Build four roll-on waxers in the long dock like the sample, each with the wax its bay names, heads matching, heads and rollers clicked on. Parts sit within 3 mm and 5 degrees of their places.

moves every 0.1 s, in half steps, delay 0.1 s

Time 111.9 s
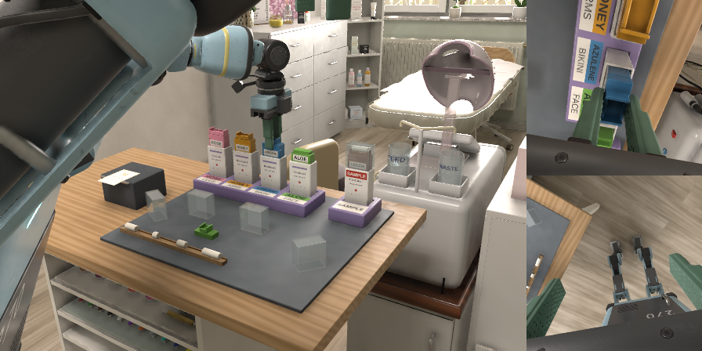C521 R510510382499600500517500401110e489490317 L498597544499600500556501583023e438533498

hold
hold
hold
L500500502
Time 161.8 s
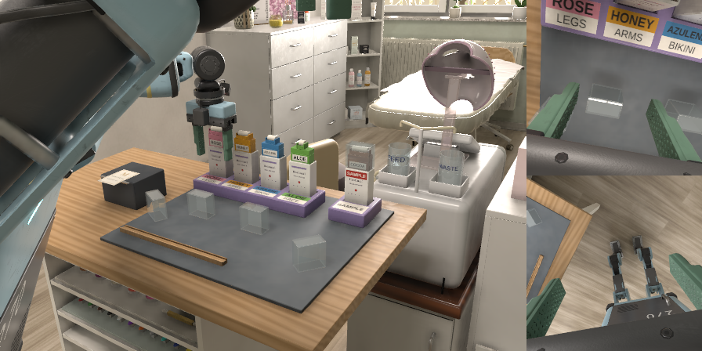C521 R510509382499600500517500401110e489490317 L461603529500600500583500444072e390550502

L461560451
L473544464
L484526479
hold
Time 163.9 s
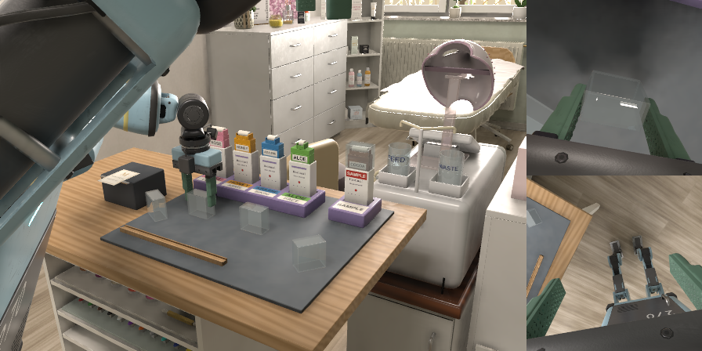C521 R510509382500600500517500401110e489490317 L455623521500600500583500444058e383553499

L501462506
L506436524
L510420543
L513416559
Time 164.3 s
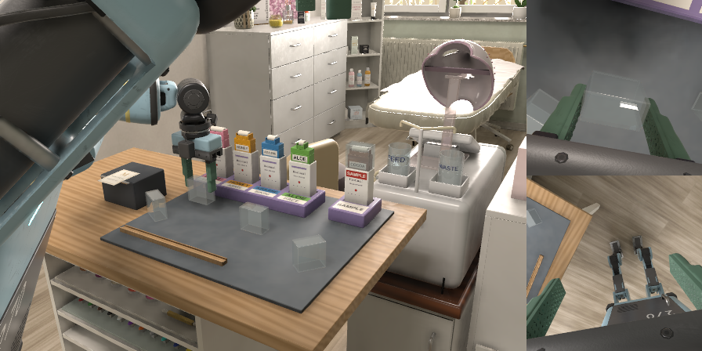C521 R510509382500600500517500401110e489490317 L456610526500600500583500444058e384552500

L514422569
L515424575
L515424577
L517424575
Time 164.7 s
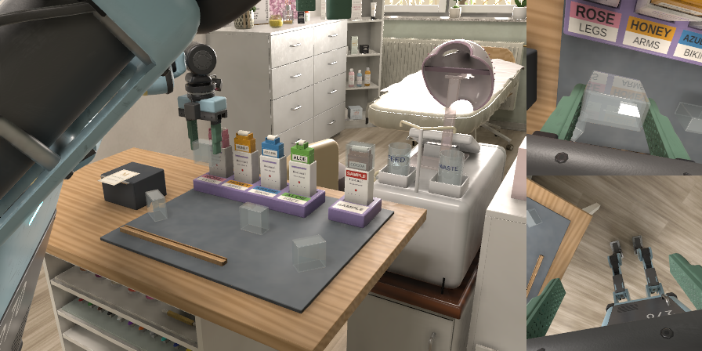C521 R510509382500600500517500401110e489490317 L459593542500600499583500444058e394547503

L517426575
L515440573
L514456569
L514472563502498502500
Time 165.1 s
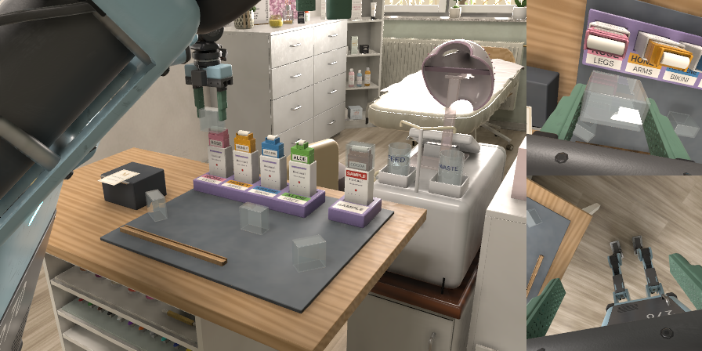C521 R510509382500600500517500401110e489490317 L462580556500600499583500444058e406541504

L511494553
L507510537
L504512520
L501504506502500500500
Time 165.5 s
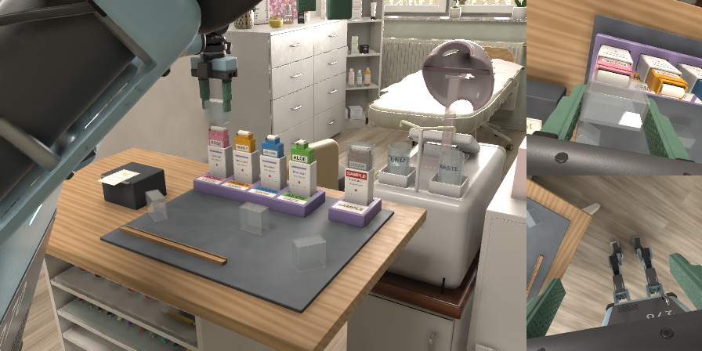C521 R510509382500600500517500401110e489490317 L464579566499600499583500445058e422534502

hold
hold
L500510502
L498518500
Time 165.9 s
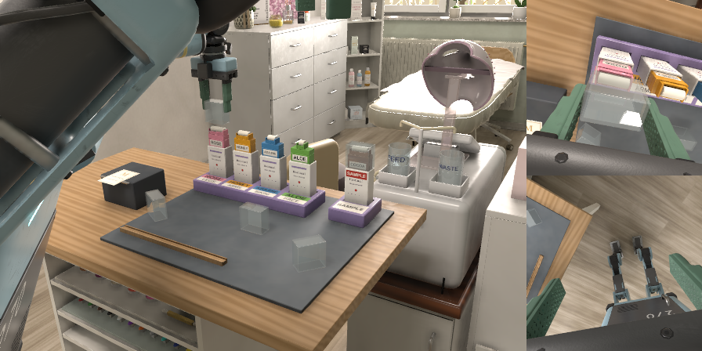C521 R510509382500600500517500401110e489490317 L464579566499600500583501445058e423534502

L498522500502500498500
L498526500
L498544500500500500500
L500560500
